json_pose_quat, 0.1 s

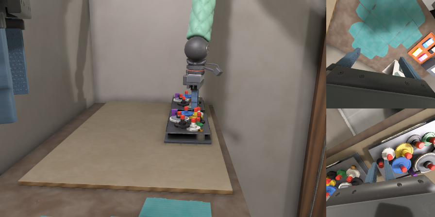R 221 -644 884, 0 0 -100, 58 82 1, 21. L 739 -14 1094, 0 0 -100, 0 100 0, 110. Base. Camera 693 297 1153, -33 -91 -26, -94 34 0
{"right": {"position": [0.221, -0.644, 0.884], "rotation": [0.001, 0.302, 0.953, 0.002], "gripper": 0.021}, "left": {"position": [0.739, -0.014, 1.094], "rotation": [0.001, 0.000, -1.000, -0.002], "gripper": 0.110}, "base": [0.000, 0.000, 0.000]}

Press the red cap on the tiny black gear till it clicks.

{"right": {"position": [0.221, -0.643, 0.901], "rotation": [0.002, 0.302, 0.953, 0.002]}, "left": {"position": [0.739, -0.013, 1.094]}}
